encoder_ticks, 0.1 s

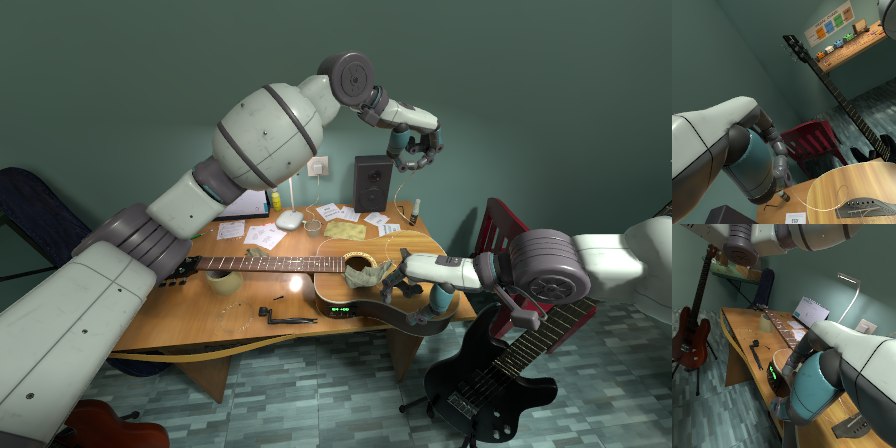R joints -23 104 28 139 76 -16 21, 486 -168 182, -3 34 -94, 70 68 22, 23, tips 21 28 153, 22 88 155, 8 55 93. L joints 101 12 -56 90 81 -67 -11, 720 -244 371, 5 -27 -96, -17 95 -27, 0, tips 24 -49 134, 28 -66 135, 9 -55 81. Torso joints 424. Base. Head -6 40. Camera 225 -8 637, 76 -8 -64, -10 -99 0
1792,3232,2364,3629,2909,1867,2287,23,21,28,153,22,88,155,8,55,93,3196,2182,1408,3074,2967,1288,1921,0,24,-49,134,28,-66,135,9,-55,81,424,0,0,2048,1983,2505

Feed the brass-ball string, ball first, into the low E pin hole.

1665,3244,2501,3641,2648,1801,2605,23,22,28,153,23,88,155,8,54,93,3196,2182,1408,3072,2967,1288,1920,0,24,-53,132,29,-62,134,9,-55,81,424,0,0,2048,1982,2505
